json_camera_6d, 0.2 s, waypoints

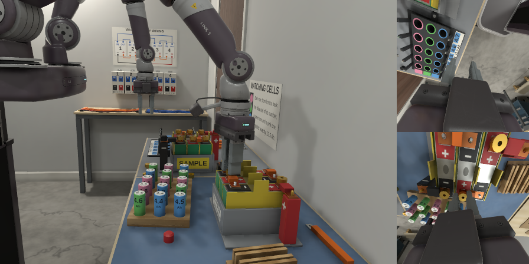R 75 80 651, -4 98 21, 40 21 -89, 19. L -212 -85 1150, -3 98 21, -96 3 -27, 34. Base. Camera 349, 3 -98 -21
{"right": {"position": [0.075, 0.080, 0.651], "rotation": [0.916, -0.052, 0.397, 0.399, 0.208, -0.893], "gripper": 0.019}, "left": {"position": [-0.212, -0.085, 1.150], "rotation": [0.272, 0.214, -0.938, -0.962, 0.031, -0.271], "gripper": 0.034}, "base": [0.000, 0.000, 0.000]}

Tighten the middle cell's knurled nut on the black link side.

{"right": {"position": [0.076, 0.080, 0.651], "rotation": [0.996, 0.049, -0.069, -0.078, 0.210, -0.974], "gripper": 0.000}, "left": {"position": [-0.211, -0.084, 1.150], "rotation": [0.272, 0.214, -0.938, -0.962, 0.031, -0.271], "gripper": 0.034}, "base": [0.000, 0.000, 0.000]}
